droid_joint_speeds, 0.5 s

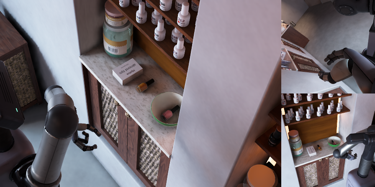R joints 158 3 53 128 -47 -98 -87, 310 -120 197, 63 -73 -29, -73 -41 -55, 29, tips 13 21 103, 19 62 105, 5 62 104, -8 34 54. Torso joints 781. Camera -75 -774 1587, 37 42 -83, 78 -63 3

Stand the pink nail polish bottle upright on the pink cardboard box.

[-0.03, -0.10, -0.24, -0.20, -0.01, 0.26, 0.49, 0.52, 0.000, -0.003, 0.001, 0.000, 0.000, 0.000, 0.000, 0.003, 0.001, 0.000, 0.000, 0.002, 0.000]
